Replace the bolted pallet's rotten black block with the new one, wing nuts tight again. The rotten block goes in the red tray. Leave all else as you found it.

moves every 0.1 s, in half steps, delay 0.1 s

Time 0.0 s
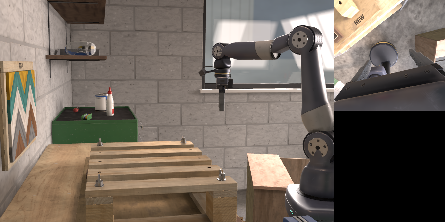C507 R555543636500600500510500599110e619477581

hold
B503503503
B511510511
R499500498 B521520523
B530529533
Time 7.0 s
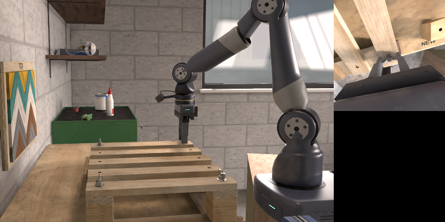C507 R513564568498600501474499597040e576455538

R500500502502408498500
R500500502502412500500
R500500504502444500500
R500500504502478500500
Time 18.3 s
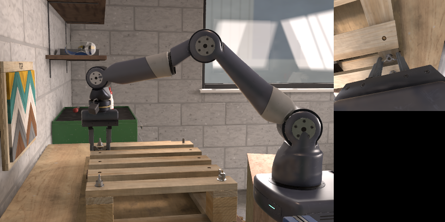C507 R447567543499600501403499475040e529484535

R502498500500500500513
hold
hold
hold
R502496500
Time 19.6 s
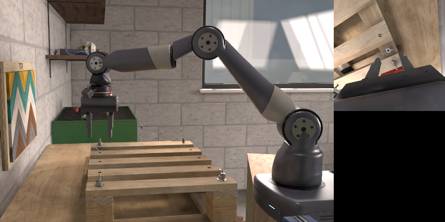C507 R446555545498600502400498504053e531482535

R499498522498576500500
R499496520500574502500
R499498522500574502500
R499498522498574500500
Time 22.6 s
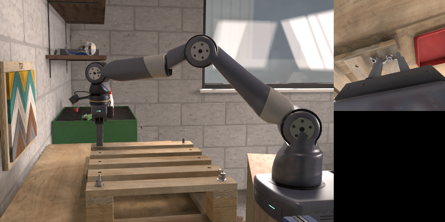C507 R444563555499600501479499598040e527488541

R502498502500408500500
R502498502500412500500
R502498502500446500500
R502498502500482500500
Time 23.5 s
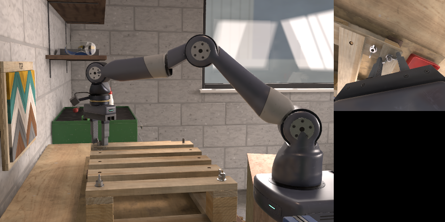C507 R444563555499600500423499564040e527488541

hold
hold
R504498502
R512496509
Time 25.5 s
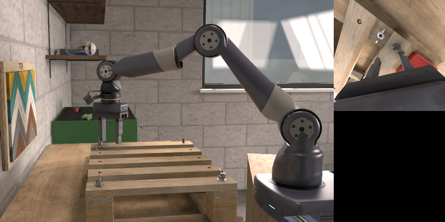C507 R452562557499600500412499548053e533480541

R468500451502490500500
R494500444502490502500
R520498455500490502500
R541496478498490500500
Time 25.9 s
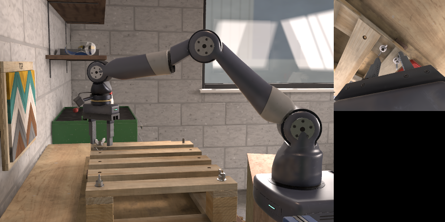C507 R447562548499600501409498542054e529484538

R550498502498490500500
R545498532500490500500
R532498557500490500500
R505498560500492498500
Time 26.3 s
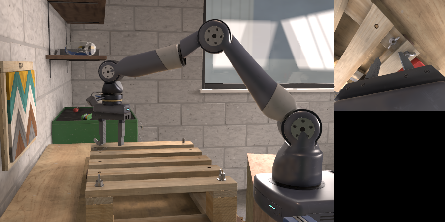C507 R456562551498600501406498534053e536477538

R480498549500492500500
R461500524500490500500
R456500500502490500500
R463500468502490500500
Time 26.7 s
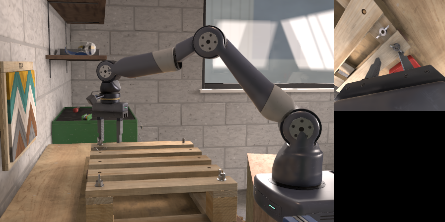C507 R451562559499600500404499527053e533481542

R480498443500490502500
R508498446500492502500
R530498461500490500500
R546498488500490500500
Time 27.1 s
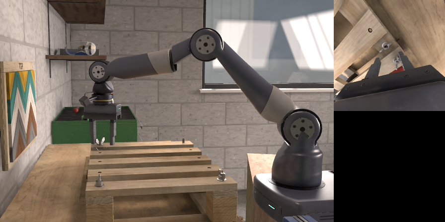C507 R450562548499600501402499520054e532481537

R549498512500490500500
R538498542500490500500
R519498563500490500500
R493500560500492500500
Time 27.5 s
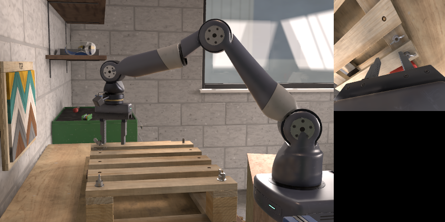C507 R457562553498600501401498513053e536477538

R472498543500492500500
R459498514500490500500
R458498490500492500500
R470500459500492500500
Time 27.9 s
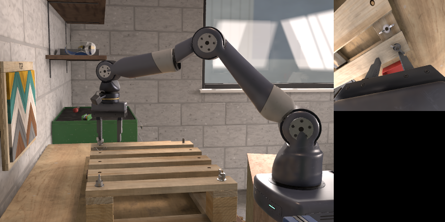C507 R451562560499600500400499506053e532482543

R491500440500490500500
R518498447500490502500
R537498468500490502500
R548498498500490500500
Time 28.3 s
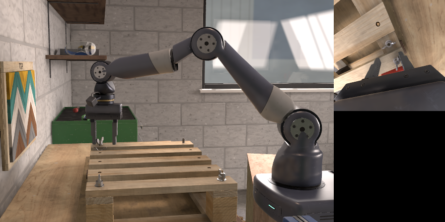C507 R450562550499600501400499499054e531482539

R545498520500490498500
R528498549500490498500
R505498566500490500500
R478500555500492500500
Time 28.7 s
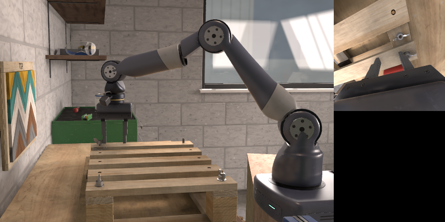C507 R457562556499600500400499491053e536477540

R461498534500492500500
R456498504502490500500
R461498484502492500500
R471500477500496500500
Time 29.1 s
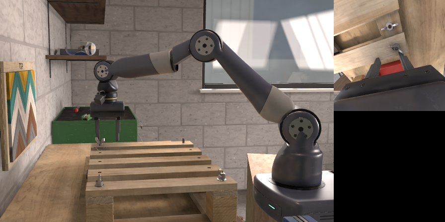C507 R448562560499600501401500483053e529485543

R481498481500498502500
R489498480500496502500
R493498478500492500500
R497498484
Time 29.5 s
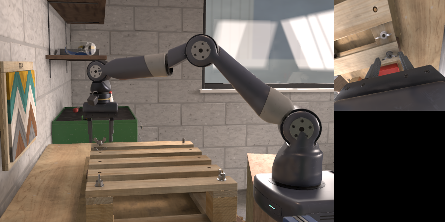C507 R445562557499600501402499481053e527487542

R502498494
hold
hold
R502498500500500502475
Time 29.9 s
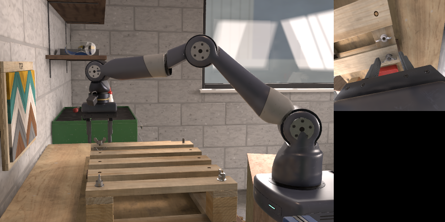C507 R444562555499600501402499479053e527488541

hold
R502498500500500500500
hold
hold
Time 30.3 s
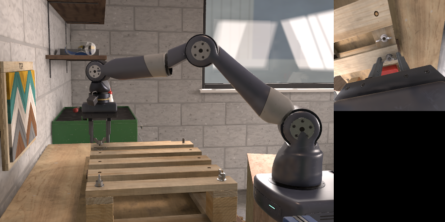C507 R444562555499600501402499479040e527488541

hold
R500492500
R500488500
R500488500
hold
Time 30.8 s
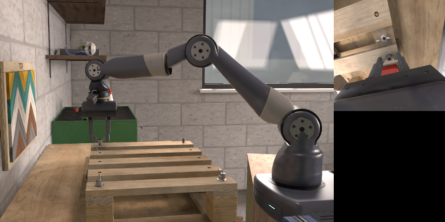C507 R444561555499600501402500479040e527488541

hold
hold
R502480500
R502466494
R508470464
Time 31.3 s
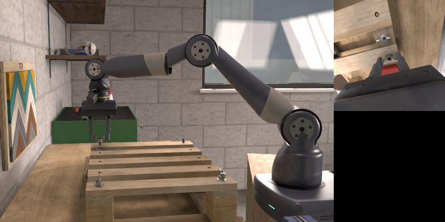C507 R444558555499600501402499479040e528487540

R515484429500502500500
R520492409
R520496403500502500500
R520498401
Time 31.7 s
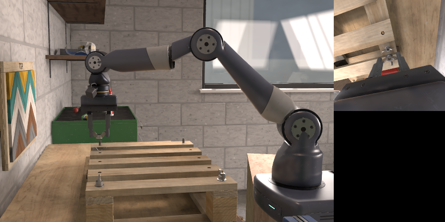C507 R447555540499600501402499480040e531481532

R520502405498502500500
R518512415498504500500
R515524429
R508542460
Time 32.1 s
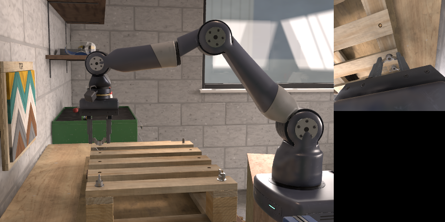C507 R450556522499600501402499482040e534479525

R505552488
R502542500
R502526502500500500500
R502510502
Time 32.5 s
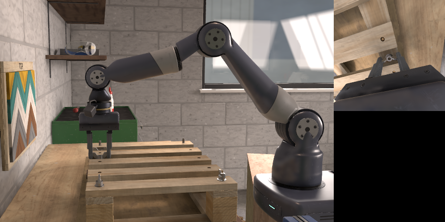C507 R451567516499600500402499482040e532481523

hold
hold
R502500502500500500513
hold
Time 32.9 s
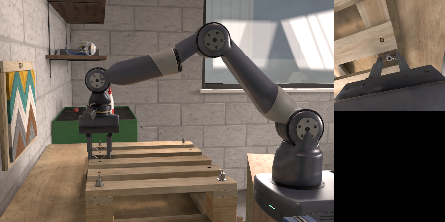C507 R451567516499600500402499482040e532481523

hold
hold
R504486500
R502468500
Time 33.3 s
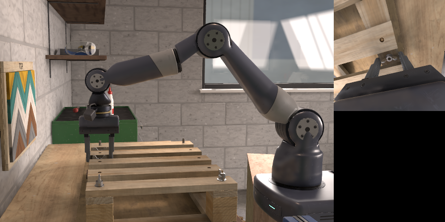C507 R451568517499600500402499482053e532481523

R502456502
R502452502
R505460480500514500500
R512472441500542500500
